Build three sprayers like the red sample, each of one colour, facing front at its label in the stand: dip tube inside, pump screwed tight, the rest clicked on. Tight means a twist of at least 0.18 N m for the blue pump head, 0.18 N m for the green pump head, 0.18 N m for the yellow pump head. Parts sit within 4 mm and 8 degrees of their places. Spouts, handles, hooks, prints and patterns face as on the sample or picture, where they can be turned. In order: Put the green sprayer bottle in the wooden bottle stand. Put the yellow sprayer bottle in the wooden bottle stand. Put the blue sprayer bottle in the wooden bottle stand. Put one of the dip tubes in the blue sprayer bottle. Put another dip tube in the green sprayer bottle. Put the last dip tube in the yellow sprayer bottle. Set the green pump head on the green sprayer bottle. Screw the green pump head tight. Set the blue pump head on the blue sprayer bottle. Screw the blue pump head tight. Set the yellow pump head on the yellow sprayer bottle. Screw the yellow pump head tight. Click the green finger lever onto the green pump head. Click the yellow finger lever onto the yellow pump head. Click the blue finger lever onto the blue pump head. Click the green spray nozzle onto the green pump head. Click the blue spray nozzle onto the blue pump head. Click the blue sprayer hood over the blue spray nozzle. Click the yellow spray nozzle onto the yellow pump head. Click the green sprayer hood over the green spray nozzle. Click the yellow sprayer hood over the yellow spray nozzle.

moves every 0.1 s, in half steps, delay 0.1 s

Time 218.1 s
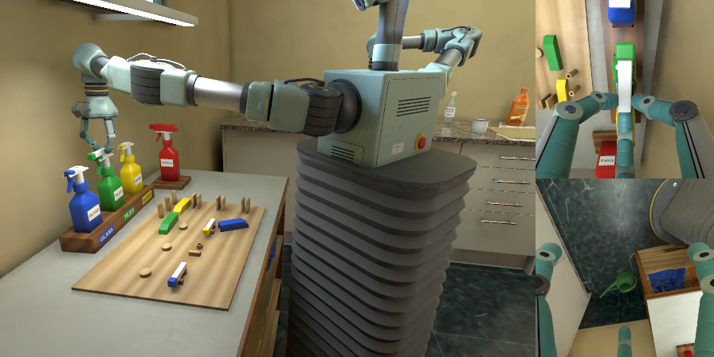C521 R608546568500600500422500437142t500418647i571541647m429541647e675486546 L386565467499600495408497460014t500517646i514492646m490495645e442515427

L547462462t500507500i506496500m491494501
L565498446502502500500t500505501i505497501m492495502
L575530433i503498501m494496502
L582546424502502498500
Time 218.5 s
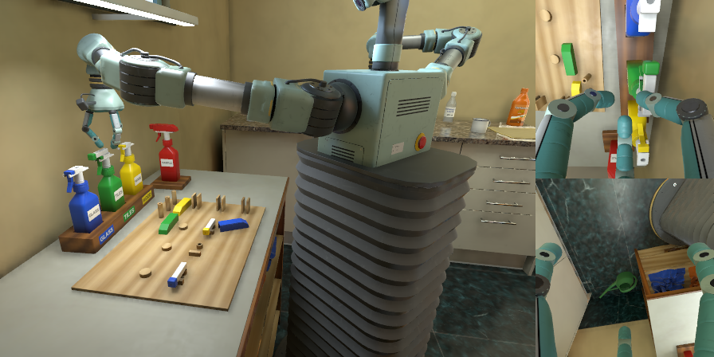C521 R608546568500600500422499437142t500418647i571541647m429541647e675486546 L395561460498600496408497460028t500523646i519489646m482490646e443513413

L589556418
L591562417
L591562417502500498500
L591562415502502498500
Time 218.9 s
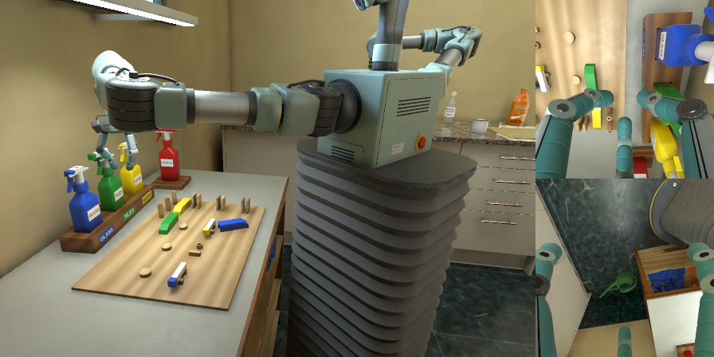C521 R608546568500600500422500437142t500418647i571541647m429541647e675486546 L411572445499600496408497461031t500524647i520489647m480488646e447521389

L590562412502502498500
L589564414502502498500
L589564414
L589564414502502498500e574516410
